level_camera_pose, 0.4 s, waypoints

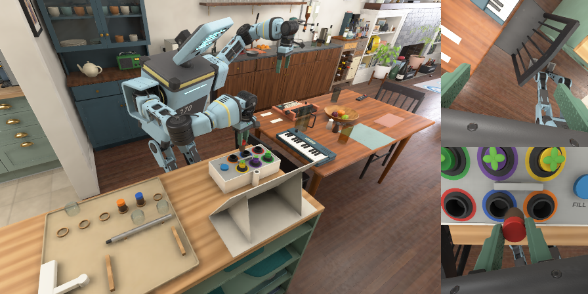R 115 589 872, 0 100 0, -73 0 -69, 28. L 365 368 1306, 0 100 0, -59 0 -81, 110. Base. Camera 756, 1 58 81, 100 -1 0
R529647468500600500427500431028 L591592577500600500441500419110 B500500500

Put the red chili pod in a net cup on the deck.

R551647481500600500428500430000
